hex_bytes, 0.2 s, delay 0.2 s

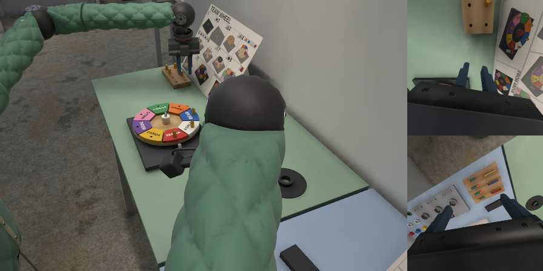R 43 419 316, 0 100 0, -15 0 99, 110. L -76 597 1201, 0 100 -1, 99 0 14, 28. Base. Camera 706, 0 60 80, 100 1 0

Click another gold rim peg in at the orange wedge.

800800800800800800000A177F1882800800800BF2800800800
